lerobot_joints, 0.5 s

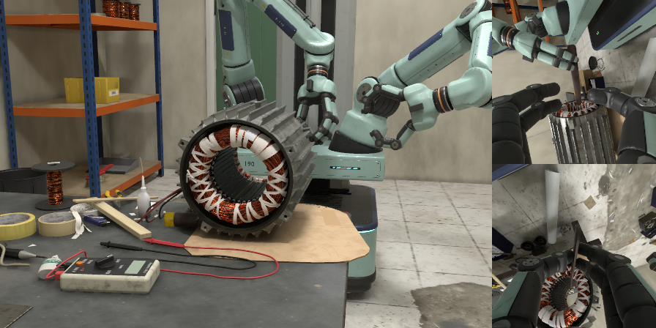R joints -31 24 30 134 -86 60 30, 399 50 156, 50 2 -86, 35 91 22, 0, tips 0 -10 176, 15 11 177, -15 11 177. L joints 43 37 35 94 -11 103 -155, 494 193 210, -33 -88 -35, 15 31 -94, 42, tips 0 33 159, 15 -31 160, -15 -32 160. Torso joints 32. Camera 1899 170 390, -96 -20 -21, -21 98 0
{"right_j1.pos": -30.7, "right_j2.pos": 24.1, "right_j3.pos": 30.3, "right_j4.pos": 133.8, "right_j5.pos": -85.9, "right_j6.pos": 59.7, "right_j7.pos": 30.2, "right_grip.pos": 0, "right_thumb_x.pos": 0.0, "right_thumb_y.pos": -10.2, "right_thumb_z.pos": 175.9, "right_index_x.pos": 15.2, "right_index_y.pos": 11.0, "right_index_z.pos": 177.1, "right_middle_x.pos": -15.2, "right_middle_y.pos": 11.4, "right_middle_z.pos": 177.3, "left_j1.pos": 42.7, "left_j2.pos": 37.0, "left_j3.pos": 35.2, "left_j4.pos": 94.4, "left_j5.pos": -11.4, "left_j6.pos": 103.2, "left_j7.pos": -155.2, "left_grip.pos": 28, "left_thumb_x.pos": 0.0, "left_thumb_y.pos": 33.4, "left_thumb_z.pos": 158.6, "left_index_x.pos": 15.2, "left_index_y.pos": -31.2, "left_index_z.pos": 160.0, "left_middle_x.pos": -15.2, "left_middle_y.pos": -31.5, "left_middle_z.pos": 160.0, "t1.pos": 31.7}

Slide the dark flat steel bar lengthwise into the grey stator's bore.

{"right_j1.pos": -23.9, "right_j2.pos": 25.2, "right_j3.pos": 24.3, "right_j4.pos": 130.3, "right_j5.pos": -85.6, "right_j6.pos": 61.7, "right_j7.pos": 1.1, "right_grip.pos": 0, "right_thumb_x.pos": 0.0, "right_thumb_y.pos": 12.0, "right_thumb_z.pos": 164.2, "right_index_x.pos": 15.2, "right_index_y.pos": -5.7, "right_index_z.pos": 169.4, "right_middle_x.pos": -15.2, "right_middle_y.pos": -5.4, "right_middle_z.pos": 169.5, "left_j1.pos": 43.3, "left_j2.pos": 37.6, "left_j3.pos": 35.7, "left_j4.pos": 91.2, "left_j5.pos": -14.1, "left_j6.pos": 107.6, "left_j7.pos": -156.2, "left_grip.pos": 28, "left_thumb_x.pos": 0.0, "left_thumb_y.pos": 33.3, "left_thumb_z.pos": 158.6, "left_index_x.pos": 15.2, "left_index_y.pos": -30.7, "left_index_z.pos": 159.9, "left_middle_x.pos": -15.2, "left_middle_y.pos": -31.6, "left_middle_z.pos": 159.9, "t1.pos": 31.8}
